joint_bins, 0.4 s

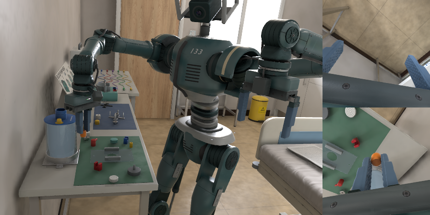R joints 100 5 -107 65 -74 80 -53, 534 2 185, 0 -1 -100, 94 34 0, 18. L joints 49 110 -32 115 -70 101 -166, 279 473 327, 1 1 -100, -1 100 1, 110. Torso joints 472. Base. Camera 861 818 544, -59 -75 -30, -80 60 8

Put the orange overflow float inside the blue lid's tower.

147 165 136 148 134 148 107 33 128 128 128 128 128 128 128 255 128 128 128 128
